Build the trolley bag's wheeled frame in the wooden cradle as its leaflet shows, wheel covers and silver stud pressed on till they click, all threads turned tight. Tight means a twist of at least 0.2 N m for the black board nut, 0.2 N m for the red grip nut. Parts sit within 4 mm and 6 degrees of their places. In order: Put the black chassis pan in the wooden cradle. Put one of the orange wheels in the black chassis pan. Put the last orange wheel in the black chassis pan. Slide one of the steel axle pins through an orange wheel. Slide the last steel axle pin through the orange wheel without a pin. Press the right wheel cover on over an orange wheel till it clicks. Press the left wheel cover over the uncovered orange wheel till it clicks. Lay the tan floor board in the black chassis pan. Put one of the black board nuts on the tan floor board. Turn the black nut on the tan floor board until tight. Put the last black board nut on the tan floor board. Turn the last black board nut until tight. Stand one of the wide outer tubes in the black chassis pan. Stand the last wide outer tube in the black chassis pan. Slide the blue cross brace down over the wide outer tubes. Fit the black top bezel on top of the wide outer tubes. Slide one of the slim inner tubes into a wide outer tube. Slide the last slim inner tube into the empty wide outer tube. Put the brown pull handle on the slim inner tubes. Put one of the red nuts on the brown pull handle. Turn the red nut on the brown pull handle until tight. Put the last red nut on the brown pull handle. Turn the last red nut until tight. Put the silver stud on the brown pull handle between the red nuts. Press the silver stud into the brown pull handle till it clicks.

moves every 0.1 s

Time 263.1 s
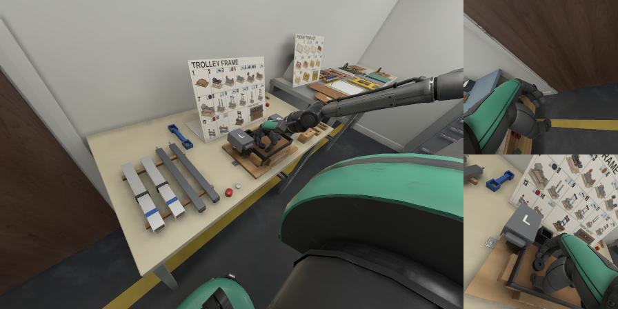C544 R547595364501600501441500581031t515524624i524569626m506570625r490540565l479539559e599494289 L359569200500600500593500462031t515476625i524430625m506430625r490460566l479461560e426557127 E458534

R500500500499478500500t500504500i500494500m500495500
R500500500499471500500t500504500
R499500500500466500500t500504500i500499500m500496500
R499500499500477500500t500504499i499497499m500498499r500500499
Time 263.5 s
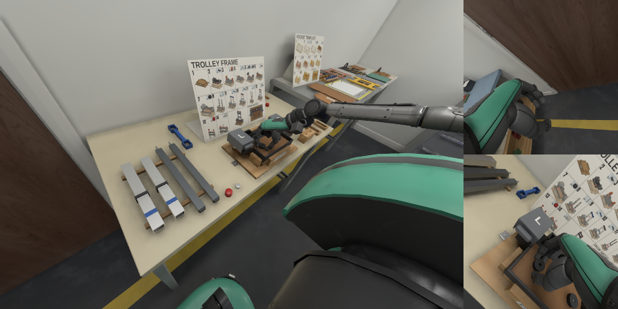C544 R547595364500600500415500552022t515529624i524566626m506565625r490540566l479539560e610513287 L359568200500600500593500462031t515476625i524430625m506430625r490460566l479461560e426557127 E458534

R500500499500502500500t501511497i499493498m500495498r500500497l500500498
R501500500500524499500t501512497i499493498l501500497
R501499500501532499500t501512497i499493498m500494498r500500497e479451501
R500499500501528500500m500494497r500500497l501501497
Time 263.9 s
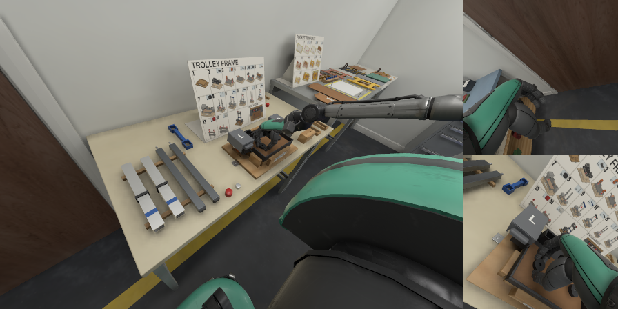C544 R547595364501600500433501575018t515531624i524564625m506565625r491540563l479539557e607506288 L359569200500600500593500462031t515476625i524430625m506430625r490460566l479461560e426557127 E458534

R500499500501522500500t501508498i499495499m500495498
R499500498499518501500r499500497l500500498e478473505
R499500498499516500500t500505498i499496499m500497499r499500497l500500498e504504497
R499499500500517500500m500496498l500500498e520523493
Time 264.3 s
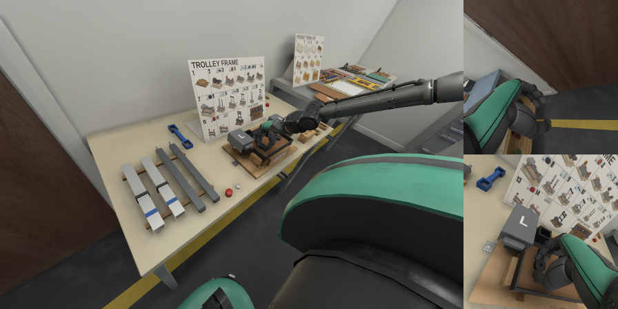C544 R547595363501600499454501589019t515531623i523564625m506566625r490540559l479540554e600495289 L359569200500600500593500462031t515476625i524430625m506430625r490460566l479461560e426557127 E458534

R501499501501518500500r500501498l500501498e518524495
R500499501501520500500t502506498m500495498r500501498l500501498e515523498
R500500500500532499500t501505499m500496499
R499499500500547499500t501506499r500501499l500501499
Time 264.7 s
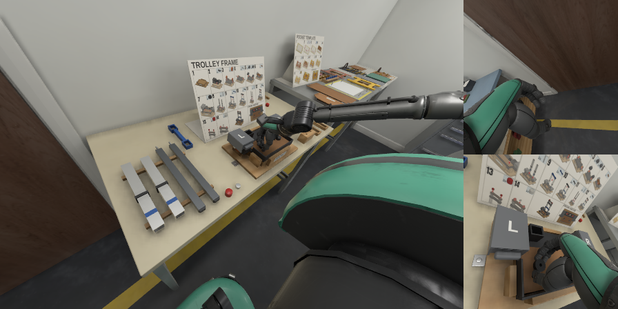C544 R547595364501600499490501599019t515531623i523564625m507565625r490541557l478541552e606504289 L359568200500600500593500462031t515476625i524430625m506430625r490460566l479461560e426557127 E458534

R500499501501557500500t501508498i500496498m499495498
R500499501501559500500t501507498i500496499m499496498
R500499501501560500500t500503500i500499500m500499500
R500499500500555499500t500500499i499501501m501501501r500499500l500499500
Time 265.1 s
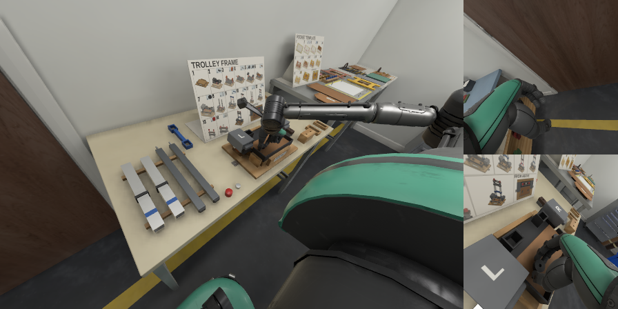C544 R546595364499600501565499576020t514529624i524563625m506565625r490541556l478542551e604519302 L359568200500600500593500462031t515476625i524430625m506430625r490460566l479461560e426557127 E458534

R500500499499519499500t500499499i499502500m501502500
R500501499499475499500t501499500i500503500m500502500
R501500498499447499500t501498501i500503500m500503500e516453463
R501499497499440500500t500498500i500503500
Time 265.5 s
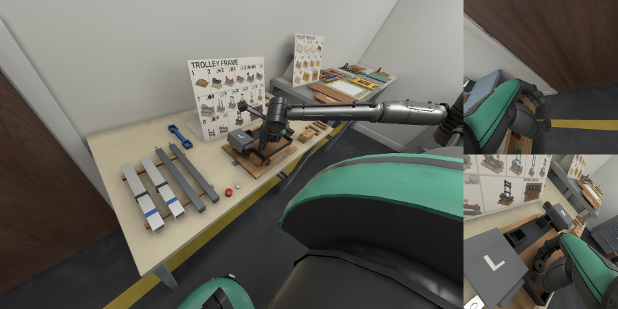C544 R546596364501600500537499593025t516527624i523567625m507568625r490540557l478541551e604517301 L359569200500600500593500462031t515476625i524430625m506430625r490460566l479461560e426557127 E458534

R501499498499440500500
R501501499499442501500i500502500r500500503l501500501
R500500500500453501500t500499500r500500504l500500503e493470482
R500499500500466501500t500499501i501502500r500499503
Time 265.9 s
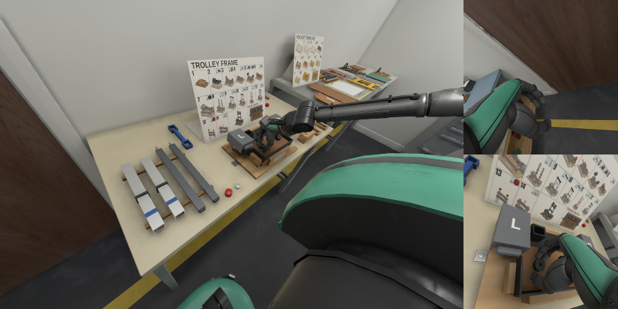C544 R547595364501600500468501595028t515526623i523569625m507569625r490540560l478541553e605503288 L359568200500600500593500462031t515476625i524430625m506430625r490460566l479461560e426557127 E458534

R500500499500475501500r500500502l500500502
R501499500500478501500r500500502l500500502e492489501
R502499502501479501500r500500502
R502499502501477500500t500504500i500496500m500495500r500500505l501498505
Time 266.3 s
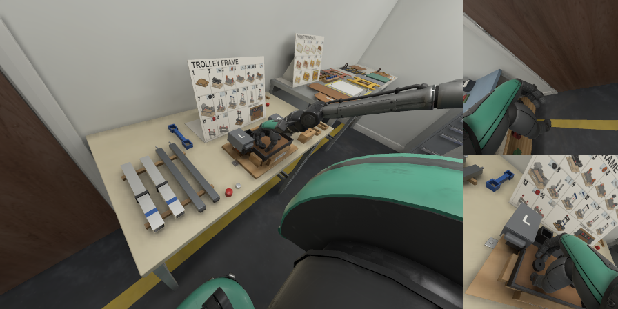C544 R548595364501600500440500580029t515525624i524570625m507569625r490540562l478541556e603498288 L359568200500600500593500462031t515476625i524430625m506430625r490460566l479461560e426557127 E458534

R500500501500472500500t500505500
R499500500499468500500i500496500
R499500499500467500500i499499500m499499500
R499500499500485500500t500508498i499497499m499496498r500501498l500501498
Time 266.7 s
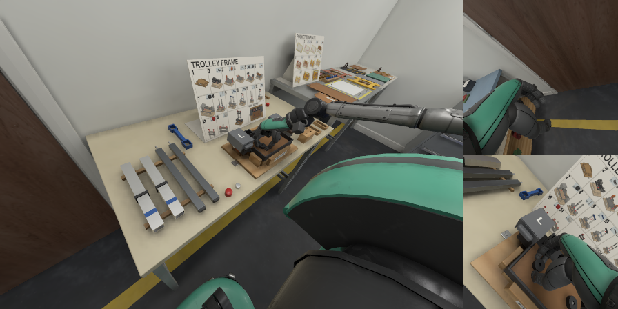C544 R547595364501600500413500550021t516529624i524566625m506565625r490540566l479539560e611515287 L359568199500600500593500462031t515476625i524430625m506430625r490460566l479461560e426557127 E458534

R500500499500510500500t501514495i499494498m499493497r500500497l501500497
R500500499500528500500t500510497i500496499m500496498r500500497l501500497
R500499500501532500500m500495499r500500497l501501497
R500499500501528500500i499496499m500494498r500500497l501500498
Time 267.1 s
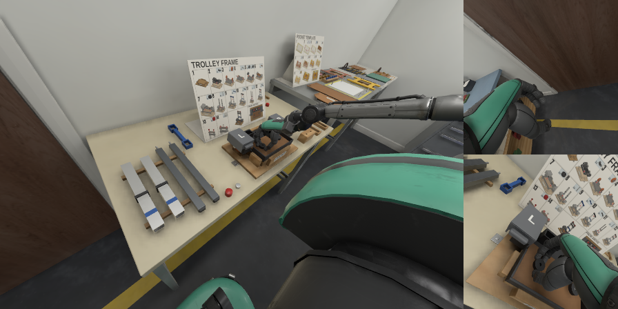C544 R547595364501600500435500576019t515531624i524565625m506565625r490540562l479540556e607506287 L359568200500600500593500462031t515476625i524430625m506430625r490460566l479461560e426557127 E458534

R499499500500523500500m500493498r500500497l500500498e473461508
R499500499499521501500r500500497l500500498e486482504
R499500500499521501500t501508498m500494498l500500498e504505499
R500499500500522500500r500501497l500501498
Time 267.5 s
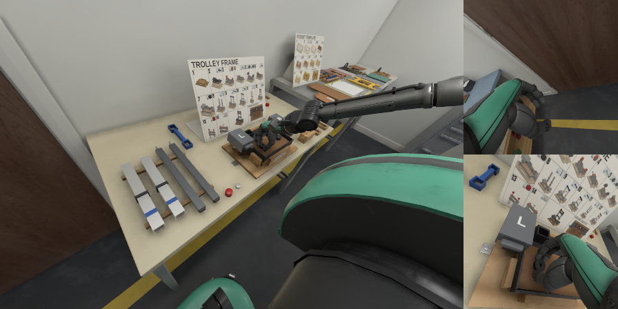C544 R547595364501600500460501592019t514531624i523564625m506565625r491540559l479540553e601497288 L359568200500600500593500462031t515476625i524430625m506430625r490460566l479461560e426557127 E458534

R500500500500529500500t502510498
R499500500500543500500t502511497i500496499m500493497l500501499
R499499501501553500500t502509498m500494498r499501499l500501499
R499499501501558500500t502510497
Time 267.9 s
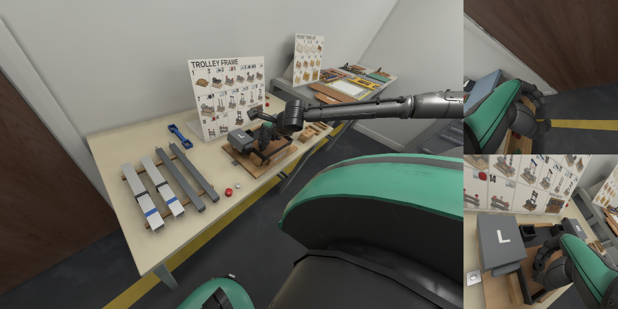C544 R547595364500600500519500598019t515531624i524564625m507565625r490541557l478541551e605507292 L359568200500600500593500462031t515476625i524430625m506430625r490460566l479461560e426557127 E458534

R500500501501560500500t501506499i499498500m500496499
R500500501500561499500t500501500i499500500m500499500r501499500l500499501
R500500500500550499500t500499500i500501500m500501500
R500500499499528499500i500502500m500502500
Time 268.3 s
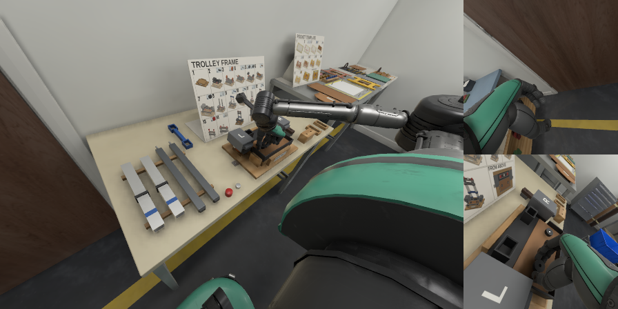C544 R546595363500600501580499560022t514529624i523565625m507566625r491541557l478540552e601526308 L359568199500600500593500462031t515476625i524430625m506430625r490460566l479461560e426557127 E458534

Rt501499500i500503500m500502500
Rt500498500i500503500m500503500
R500500499500500500500t500498500
Rt500497500r500500501
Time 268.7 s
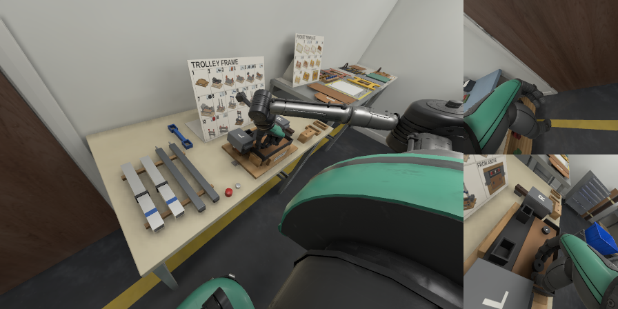C544 R546595363501600501582499557027t515527624i523568625m507569625r491541557l478540552e599529309 L359568200500600500593500462031t515476625i524430625m506430625r490460566l479461560e426557127 E458534

Rm500501500r499499502l500500503
R500500500499497500500t500498500i500501501r499500505l500499503
R500500500499479500500r499500504
R500500500499458500500i500501500r500499503l500500502e514456472
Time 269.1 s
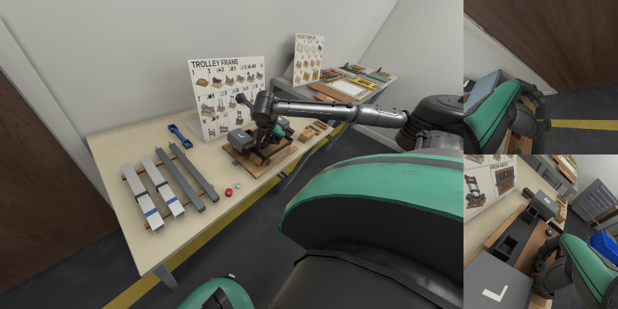C544 R546595364501600500570500571029t515525624i523569626m507569625r490540561l478539555e601526308 L359568199500600500593500462031t515476625i524430625m506430625r490460566l479461560e426557127 E458534

R501500499499444500500r500500502l501500502
R501500498499440500500t499498500r500500502
R501500498500441501500r500500502l501500502
R501500498500443501500r500500502
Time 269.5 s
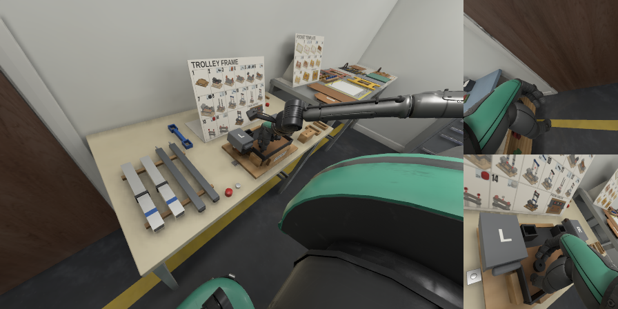C544 R546595364501600499498501600030t515524624i523569625m507569625r490540564l479540558e605507293 L359568200500600500593500462031t515476625i524430625m506430625r490460566l479461560e426557127 E458534

R502500499500454501500
R502499500500467501500m499501500e487473494
R501500500500476501500
R501499501500479501500t500501500e491488502
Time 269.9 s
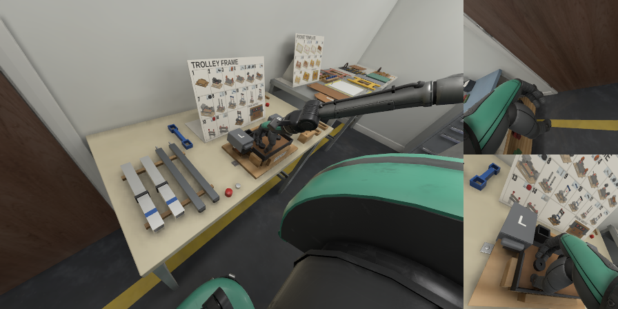C544 R547595363501600500453501588031t515523624i523569625m506570625r490540565l479540558e601496289 L359568200500600500593500462031t515476625i524430625m506430625r490460566l479461560e426557127 E458534

R501499502501480501500
R502499502501478500500t500503500i500498500m501497500r500500501l500499501
R501500500500474500500t500505500i500496500m501496500
R499500499500469500500m500495500
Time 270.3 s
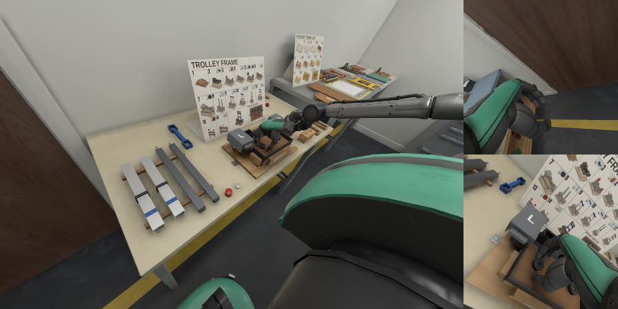C544 R547595364501600500428500569025t515527624i524567625m507567625r490540566l479539559e607505287 L359568200500600500593500462031t515476625i524430625m506430625r490460566l479461560e426557127 E458534

R499500499500466500500t500501500i500501500m499500500
R499500499500479500500t501514496i499494498m499494497r500501499l500501499
R500500500500504500500t503526490i499488496m500488494r500500497l501500497
R500500500500525500500t503526490i499487496m500487495l501501497
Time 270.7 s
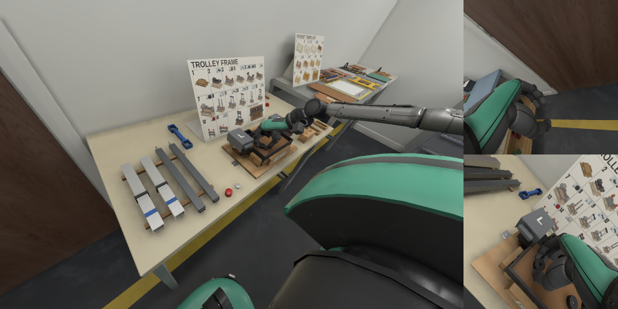C544 R547595364501600500419501558018t515532623i524565624m506565624r490540564l479539557e611515287 L359568200500600500593500462031t515476625i524430625m506430625r490460566l479461560e426557127 E458534

R500499500500532500500t502522492i499489497m500489496r500500497
R500499500500529500500t502520492r500500497l501500498
R500499500500524500500t502519493i498491497m499490496r500500497l500500498e470455508
R499500499500521500500t502517494i498492498m499491497r500500497l500500498e476469507
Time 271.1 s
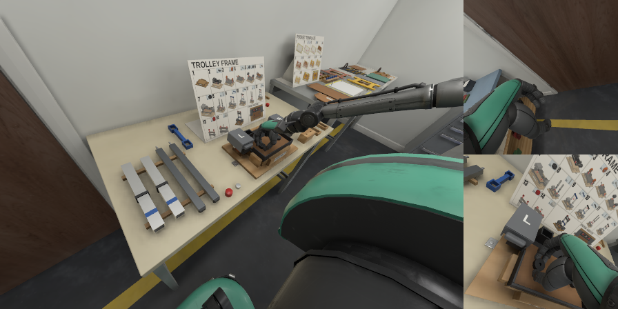C544 R547595364501600500446500584017t515532623i524565624m506565624r490540560l479540554e602498289 L359568200500600500593500462031t515476625i524430625m506430625r490460566l479461560e426557127 E458534

R499500499500520500500t502515495i498493498r500501497l500500498
R499500500500520501500t502514496m500492498l500501498e511514497
R500500500500523501500t502513496i499494498r500501498l500501498
R500500500500535500500t502512496m500493497
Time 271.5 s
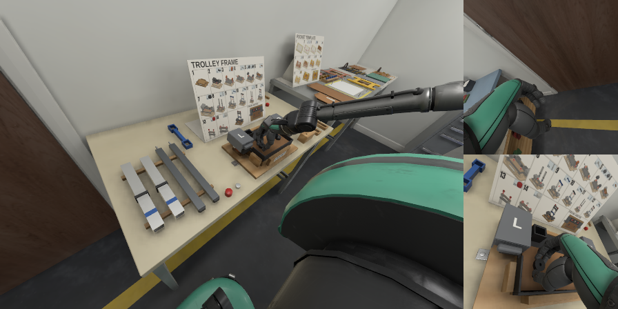C544 R547595364500600500473500596018t515532623i523565624m506565625r491541557l479541552e603499288 L359568200500600500593500462031t515476625i524430625m506430625r490460566l479461560e426557127 E458534

R500500500500548499500t501512497i499495499m500494498r499501499l500501499
R499500501500556500500t501511497
R499500501500559500500t501509497i500496499m500495498
R500500501500560499500t501504499i500499500m500498500r501500500
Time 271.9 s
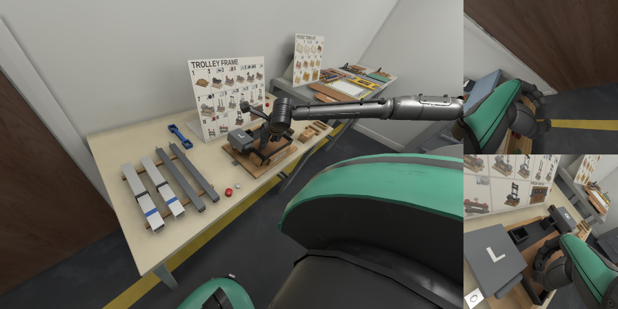C544 R546595364500600500548500588019t515531624i523564625m506564625r490541557l478541551e604512298 L359568200500600500593500462031t515476625i524430625m506430625r490460566l479461560e426557127 E458534

R500500501500556499500t501500500i500501500m500501500l500499500
R501500500500519499500t501500500i500502500
R501500499499475499500t501500500i500503500m500502500
R502500498499448499500t500498500i500503500m500502500
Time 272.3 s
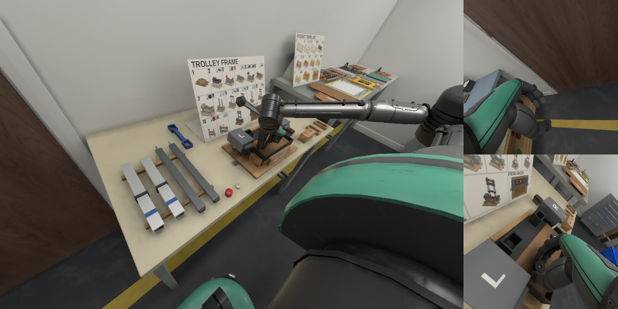C544 R546595364501600501555499583023t517528624i523567625m506566625r491541557l478541551e602520304 L359568199500600500593500462031t515476625i524430625m506430625r490460566l479461560e426557127 E458534

R501500497499441500500t499499499
R501500498499440500500i500499500
R501500499498442501500t499498500i500499500m500501500r500499501l501500501
R501499499499454501500t499497500i500501500m500501500r499499504l501498502
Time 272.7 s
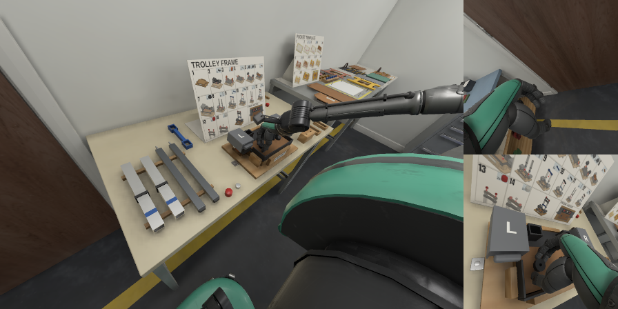C544 R547595364501600499479501598026t515527624i523567625m506568625r491541557l478540552e604502290 L359568200500600500593500462031t515476625i524430625m506430625r490460566l479461560e426557127 E458534

R501499500500468501500m500502500l501499505
R501499500500477501500t500498500r500499503
R501499500500480501500r500500502l500500503
R501499501501482501500t500500501r500500502e501500499
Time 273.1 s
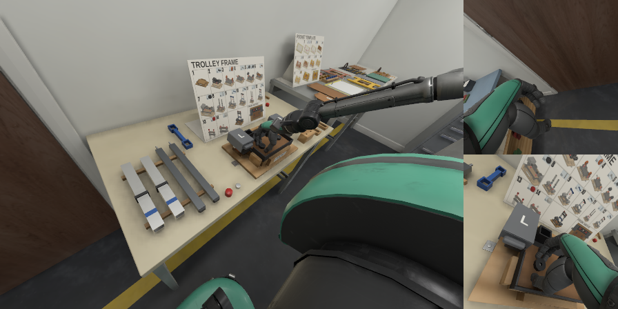C544 R547595363501600499449501586030t515524624i523569625m506570625r490540562l479539557e599494289 L359568200500600500593500462031t515476625i524430625m506430625r490460566l479461560e426557127 E458534

R501499502501482501500t500499501i500502501r500500504l500500503
R501500501500477500500t500504501i500497501m500496501r500500504
R501500500500471500500t500505500
R499500500500467500500t500505500i500495500m500495500
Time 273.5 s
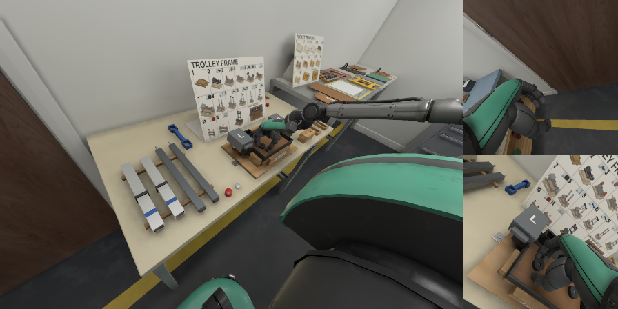C544 R547595364500600500423500564024t515528625i523567626m506566626r490540566l479539559e608508287 L359568200500600500593500462031t515476625i524430625m506430625r490460566l479461560e426557127 E458534

R499500500500471500500t500504499i500497499m500498499
R499500499500494500500t501509497i500495498m500496498r500500498l500500498
R501500499500518500500r500500497
R501499499500532499500t501510497i499496499m500496498r500500497l501500497
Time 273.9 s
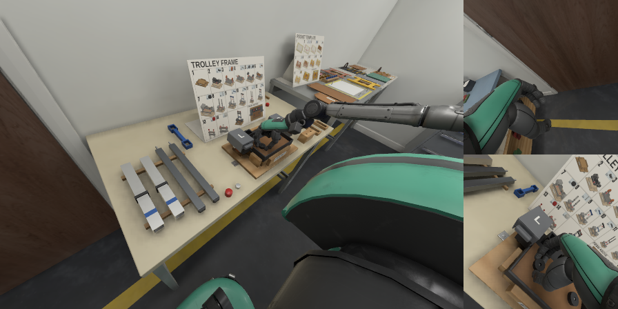C544 R547595364501600499423501564019t515531623i524565625m506565625r490540564l479539557e610513287 L359568200500600500593500462031t515476625i524430625m506430625r490460566l479461560e426557127 E458534

R500499500501530500500t502513496i499493498m500494497r500500497
R499499500501523500500t502515496i498491498m500493497r500500497l501501498e469452508
R499499500500518500500r500500497l500500498
R499499499499516500500t502516495i499491497m500492497r500500497l500500498e473470508
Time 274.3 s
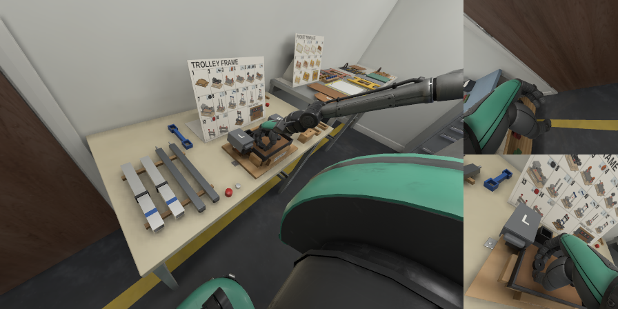C544 R547595364501600500447501585018t515532624i523565625m506564624r491540560l479540555e599494290 L359568200500600500593500462031t515476625i524430625m506430625r490460566l479461560e426557127 E458534

R499499499500516501500t502515496i499491498m500493498l500500498
R499499499500516501500t502513496i499492498m500494498r500501498l500501498
R500499500500517500500t503511496i499493498l500501498
R500500500500523500500t503508498i499495499m499496499r499501498
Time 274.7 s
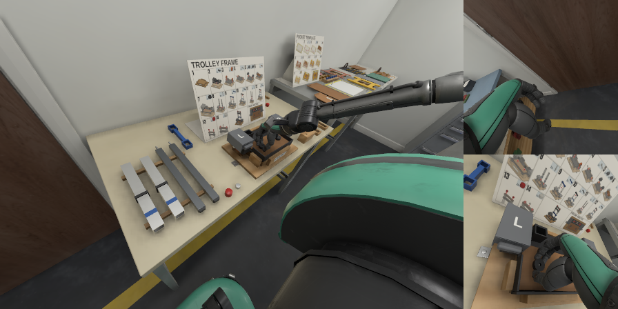C544 R547595364500600499468501595018t515531624i524564625m507564625r491541558l479541552e600495289 L359568200500600500593500462031t515476625i524430625m506430625r490460566l479461560e426557127 E458534

R499500500500538499500t503507498i499496499l500501499
R499500501501552499500m500497499r499501499l500501499
R499500501501559500500t501506499m500498499r500502499
R499500501501560500500t501504499i500497499r500501500
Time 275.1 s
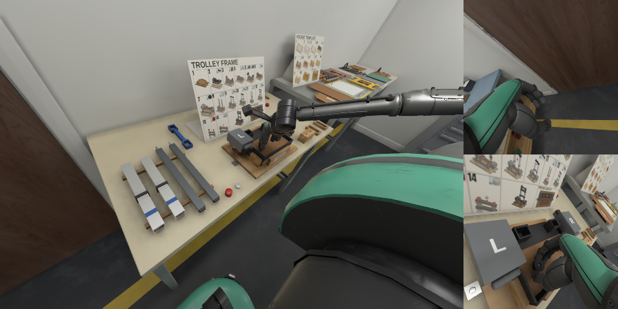C544 R546595364500600501537500593019t515530624i524565625m506564625r490542556l478542551e603507296 L359568200500600500593500462031t515476625i524430625m506430625r490460566l479461560e426557127 E458534

R500500501500560500500t500501500i500499500m499500500r500499500
R500500500500552499500t501500500i500501500m500501500l500499501
R500500499499531499500t501500499i500503500m500502500
Rt501499499i500503500m500503500
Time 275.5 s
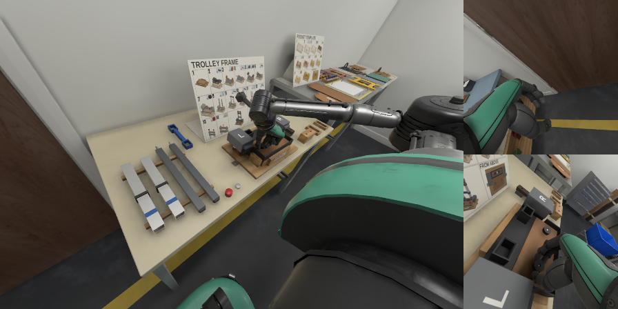C544 R546595363500600500582500557023t515528624i524566625m506566625r490541557l478541552e599527309 L359568199500600500593500462031t515476625i524430625m506430625r490460566l479461560e426557127 E458534

Rt500498500i500504500m500503500
Rt500497500
Rr500500501
Rt500498500m500501500r500500503l501499502
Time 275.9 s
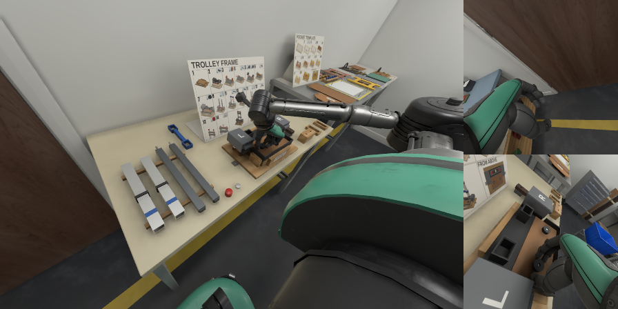C544 R546595363501600500582500557028t515526624i524569625m506568625r490541557l478541552e599528310 L359568200500600500593500462031t515476625i524430625m506430625r490460566l479461560e426557127 E458534

Rr500499503l501499505
R500500500t500499500r500499506
Rm501501500r500500505
Rr500500504l500500502
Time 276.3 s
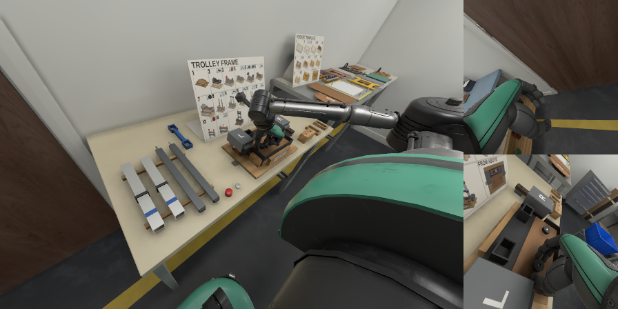C544 R546596363501600500582500557030t515525624i524569625m506569625r490540564l479540557e599528310 L359568200500600500593500462031t515476625i524430625m506430625r490460566l479461560e426557127 E458534

Rl500500502
Rr500500502
R500500500500499500500t500499501
R500500500500481500500l501500501
R500500499500459500500
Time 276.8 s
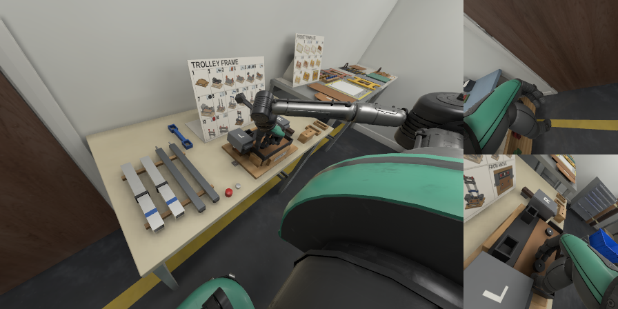C544 R546595364501600500572500570030t515524624i524569625m507570625r490540566l479540559e600525308 L359568200500600500593500462031t515476625i524430625m506430625r490460566l479461560e426557127 E458534

R501500498500445500500
R501500497499441500500
R502500498499440500500
R502500498499440501500
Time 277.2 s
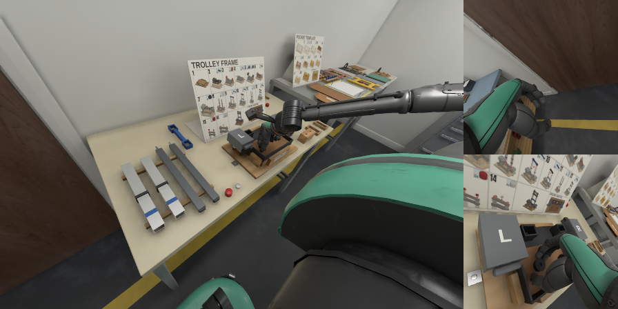C544 R546595364501600499499501600030t516524624i524569625m507570625r490540566l479540559e603504294 L359568200500600500593500462031t515476625i524430625m506430625r490460566l479461560e426557127 E458534

R502500499500454501500t499498500
R501500500501471501500t499499500
R500500501501482501500
R501500500500486501500
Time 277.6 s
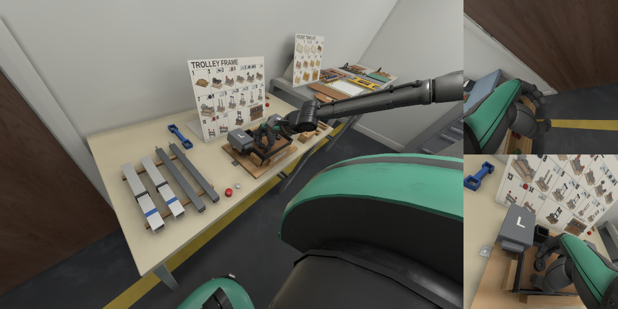C544 R547595364501600500459500591031t515524624i524569625m507570625r490540566l479540559e599495289 L359568200500600500593500462031t515476625i524430625m506430625r490460566l479461560e426557127 E458534

R501500499500487500500e481481505
R502500500500487500500
R502499502501487500500
R502499503501487500500
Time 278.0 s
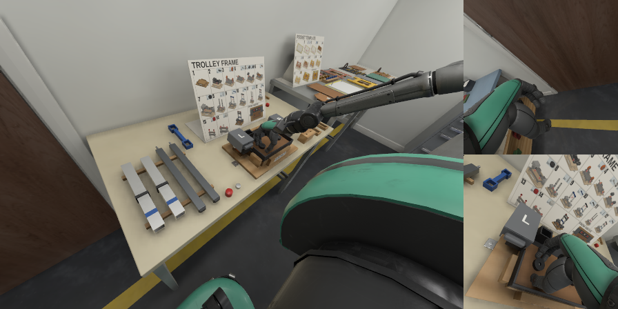C544 R547595364501600500444500583031t515524625i524569625m507570625r490540566l479540559e596491290 L359569200500600500593500462031t515476625i524430625m506430625r490460566l479461560e426557127 E458534

R500500500500485501500t500503500i500498500m500498500
R501500500500479500500t500506500i500496500m500496500
R499500499500471500500i500496500m500496500
R499500500500467499500t500501500i499500500m500498500
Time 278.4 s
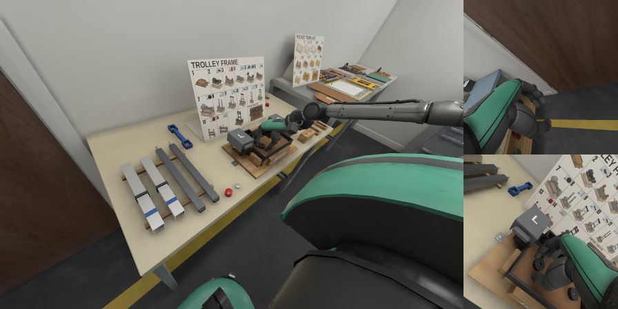C544 R547595364500600500421500561023t515529625i524567625m507567625r490540566l479540559e609509287 L359568200500600500593500462031t515476625i524430625m506430625r490460566l479461560e426557127 E458534

R499500500500477500500t501507498i499497499m499497499r500500499l500500499
R500500500500502500500t502515495i499493498m499494497r500500497l500500497
R501500499500523500500t502517494i499491498m500493497
R500499499501532499500t501512496i499494498m500496498r500500497l501500497
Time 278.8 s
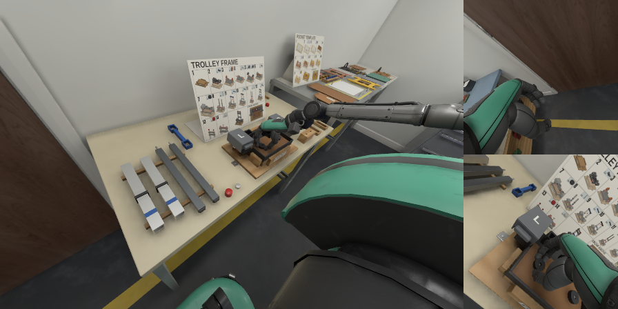C544 R547595364500600500425500566018t515533623i524566625m506565624r490540563l479540557e610511287 L359568200500600500593500462031t515476625i524430625m506430625r490460566l479461560e426557127 E458534

R500499500501528500500t502513496i499491498m500494498r500500497e471448506
R500499500501522500500t502514496m500492498r500500497l500500498
R499499498499518501500t502516495i499490498r500500497l500500498e475470507
R498500498499517500500t502517495i498489497m500492498r500501497l500500498e502502498
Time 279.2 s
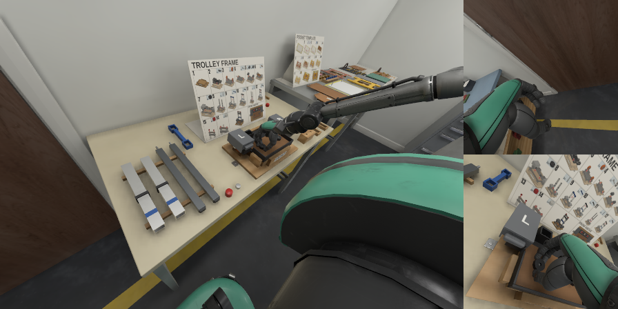C544 R547595363501600500449500586017t514532623i524565625m506565625r490540560l479540554e598493290 L359569200500600500593500462031t515476625i524430625m506430625r490460566l479461560e426557127 E458534

R498500500500518501500t502515495i498490497l500501498e520523494
R500499501501518500500t504512496i498493498m499494498r500501498l500501498e519525495
R500500501500520500500t504510497i499494498m499496498
R499500500499533500500t503509498i499495499m500497499r500501498l500501499
